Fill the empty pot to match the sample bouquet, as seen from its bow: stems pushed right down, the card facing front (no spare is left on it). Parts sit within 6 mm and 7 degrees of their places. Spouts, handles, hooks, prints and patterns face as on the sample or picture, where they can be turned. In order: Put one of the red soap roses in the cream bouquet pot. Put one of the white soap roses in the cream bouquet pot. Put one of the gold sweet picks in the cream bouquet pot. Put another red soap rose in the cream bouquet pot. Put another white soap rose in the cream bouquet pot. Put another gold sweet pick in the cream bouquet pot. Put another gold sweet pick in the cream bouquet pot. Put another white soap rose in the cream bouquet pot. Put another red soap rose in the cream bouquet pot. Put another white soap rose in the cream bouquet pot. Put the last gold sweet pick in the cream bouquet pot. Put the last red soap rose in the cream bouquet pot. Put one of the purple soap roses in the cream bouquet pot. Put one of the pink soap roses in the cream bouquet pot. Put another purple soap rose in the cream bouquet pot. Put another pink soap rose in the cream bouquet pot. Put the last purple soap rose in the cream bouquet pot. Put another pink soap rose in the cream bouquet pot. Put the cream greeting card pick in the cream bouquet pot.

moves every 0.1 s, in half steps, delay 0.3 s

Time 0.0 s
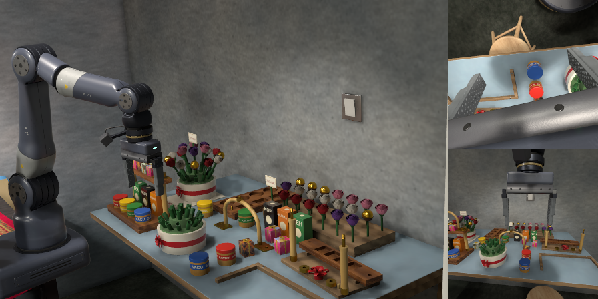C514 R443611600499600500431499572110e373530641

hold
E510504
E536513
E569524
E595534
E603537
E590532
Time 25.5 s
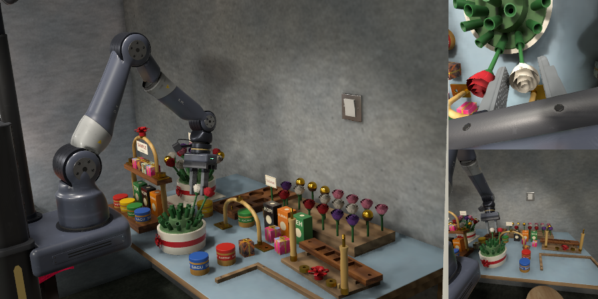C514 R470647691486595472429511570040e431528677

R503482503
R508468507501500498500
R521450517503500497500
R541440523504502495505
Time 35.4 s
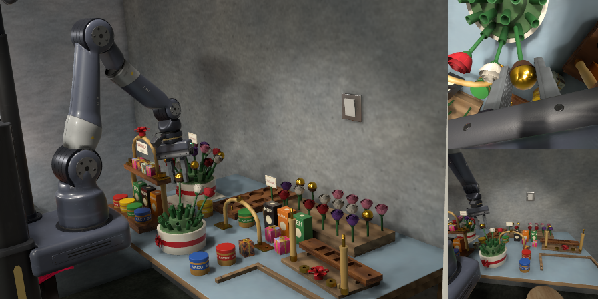C514 R457637696510599488404512525031e409517666

R505516509
R500516494
R499518487
R498520484
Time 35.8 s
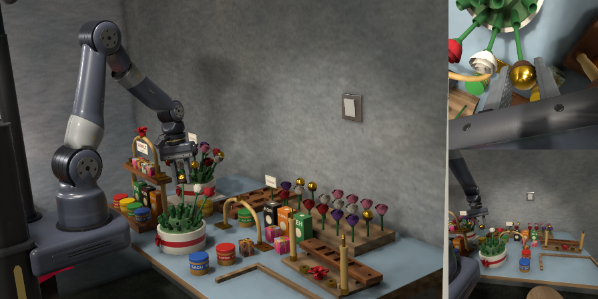C514 R459640700510599488404512525031e413519670

R498524482499500502500
R499526480
R498522482
R499516487
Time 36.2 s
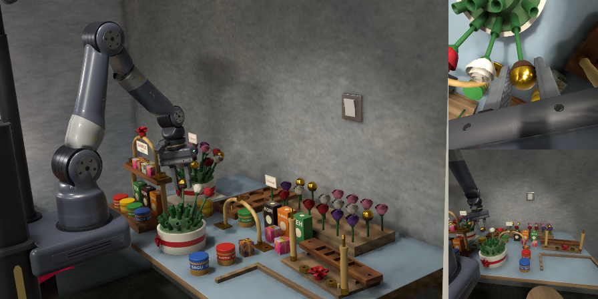C514 R459644698510599488404512525031e414519671

R499510491
hold
hold
R498506493498500499510
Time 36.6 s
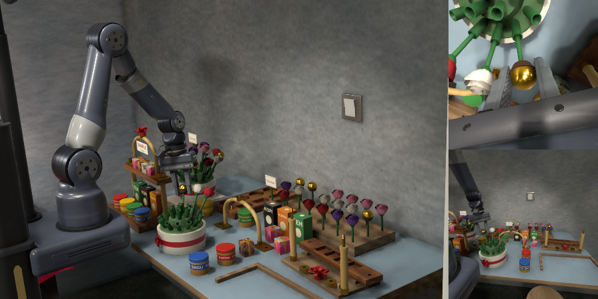C514 R459647696509599488404512525031e417520672

R498506493498500499509
R500502496
hold
hold
R498494499
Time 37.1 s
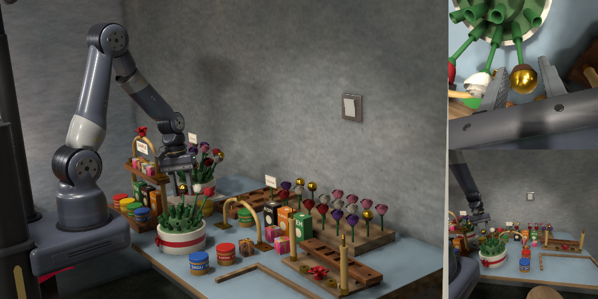C514 R459648696509599488404512525040e417520672

R498480499
R497464501
R502436507502500501500
R513420511504500501505
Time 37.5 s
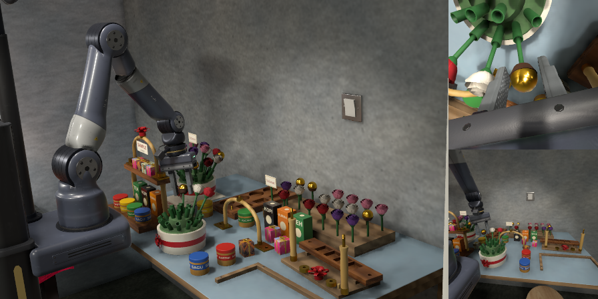C514 R458646696509599488404512525040e415520671

R547434512506502502500
R583462514506502502500
R603496511507500503500
R607516508508500501500
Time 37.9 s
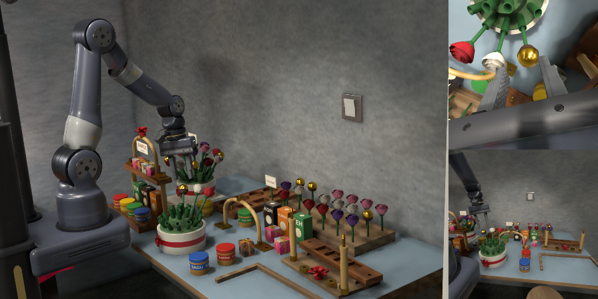C514 R460633698509599490404511525045e409517666

R605526505508500501500
R605528505510500502500
R605530505511502500500
R603530506511502500500
